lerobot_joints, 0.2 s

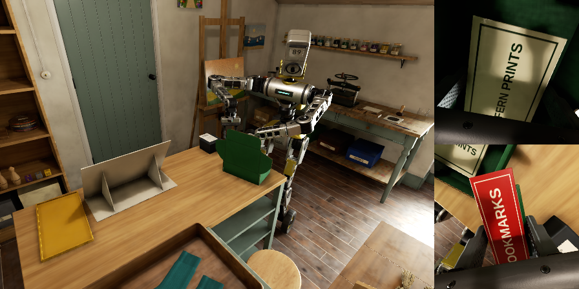R joints 94 51 -103 114 87 -74 18, 415 -184 162, 7 8 -99, 71 -71 0, 54. L joints 76 5 -102 66 82 -73 -23, 475 -9 37, 0 0 -100, -100 -5 0, 104. Torso joints 457. Base. Camera 1560 548 845, -71 -51 -48, -60 80 4
{"right_j1.pos": 94.3, "right_j2.pos": 51.3, "right_j3.pos": -103.3, "right_j4.pos": 114.1, "right_j5.pos": 86.6, "right_j6.pos": -74.1, "right_j7.pos": 17.9, "right_grip.pos": 49, "left_j1.pos": 76.3, "left_j2.pos": 4.8, "left_j3.pos": -102.4, "left_j4.pos": 66.4, "left_j5.pos": 82.5, "left_j6.pos": -72.6, "left_j7.pos": -22.7, "left_grip.pos": 94, "t1.pos": 456.9, "forward.pos": 0.0, "left.pos": 0.0, "turn_left.pos": 0.0}

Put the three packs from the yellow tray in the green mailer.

{"right_j1.pos": 93.9, "right_j2.pos": 51.6, "right_j3.pos": -103.0, "right_j4.pos": 112.6, "right_j5.pos": 87.7, "right_j6.pos": -73.9, "right_j7.pos": 7.4, "right_grip.pos": 47, "left_j1.pos": 74.4, "left_j2.pos": 3.9, "left_j3.pos": -103.3, "left_j4.pos": 64.0, "left_j5.pos": 81.5, "left_j6.pos": -70.7, "left_j7.pos": -23.6, "left_grip.pos": 92, "t1.pos": 457.2, "forward.pos": 0.1, "left.pos": 0.0, "turn_left.pos": 0.0}
